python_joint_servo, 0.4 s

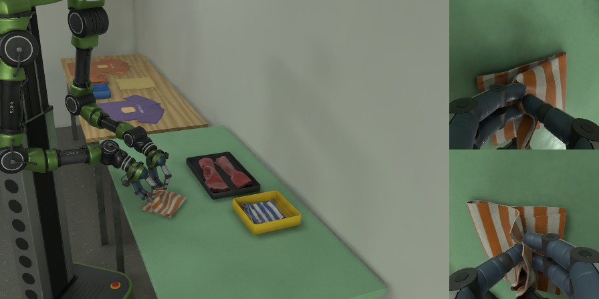R joints -46 -17 102 -63 -49 -97, 429 -17 49, 45 8 -89, -89 12 -44, 0, tips 0 -5 143, 12 8 146, -12 7 145. L joints -21 -22 106 0 -19 -173, 446 67 50, 38 -23 -89, 87 -23 44, 0, tips 0 6 143, 12 -7 145, -12 -7 145. Torso joints 757. Base. Camera 1108 -1492 1014, -23 87 -43, 96 27 3
right.servo_j([-0.808, -0.291, 1.787, -1.091, -0.859, -1.699])
right.gripper.move(0.000)
right.move_thumb(0.000, -0.005, 0.143)
right.move_index(0.012, 0.008, 0.146)
right.move_middle(-0.012, 0.007, 0.145)
left.servo_j([-0.371, -0.379, 1.859, -0.005, -0.324, -3.012])
left.gripper.move(0.000)
left.move_thumb(0.000, 0.006, 0.143)
left.move_index(0.012, -0.007, 0.145)
left.move_middle(-0.012, -0.007, 0.145)
torso.move(0.757)
base.move(0.000, 0.000, 0.000)

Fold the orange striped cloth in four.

right.servo_j([-0.858, -0.297, 1.729, -1.199, -0.882, -1.569])
right.move_thumb(0.000, 0.005, 0.138)
right.move_index(0.012, -0.002, 0.141)
right.move_middle(-0.012, 0.000, 0.142)
left.servo_j([-0.382, -0.404, 1.808, -0.010, -0.205, -3.019])
left.move_thumb(0.000, -0.004, 0.139)
left.move_index(0.012, 0.001, 0.142)
left.move_middle(-0.012, 0.002, 0.141)
